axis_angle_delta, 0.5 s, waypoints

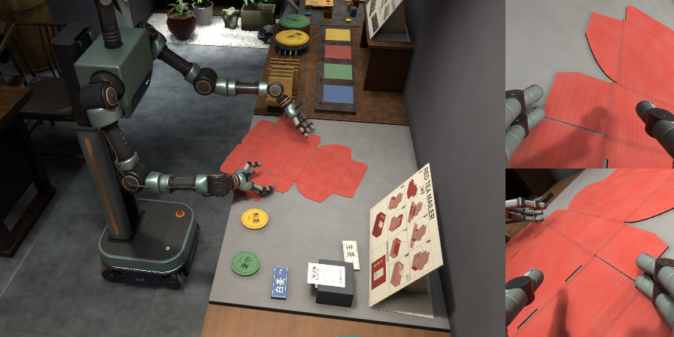R 637 -156 843, 64 67 -37, 52 -74 -43, 89, tips 0 -54 146, 12 52 147, -12 53 146. L 795 166 840, 67 -36 -65, -16 -93 34, 89, tips 0 54 145, 12 -52 147, -12 -52 147. Base. Camera 794 -1454 2054, -11 74 -67, 99 14 -1

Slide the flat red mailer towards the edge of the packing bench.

right position: -0.5 -0.7 -0.3; rotation: 0.08 0.26 0.96 2.7; gripper: 9.1; thumb: 0.0 0.0 0.0; index: 0.0 0.0 0.0; middle: 0.0 0.3 0.0
left position: -2.4 0.1 -0.5; rotation: -0.48 0.61 -0.64 1.0; gripper: 9.2; thumb: 0.0 0.0 0.1; index: 0.0 0.0 0.0; middle: 0.0 -0.5 0.0
base: 0.0 0.0 0.0
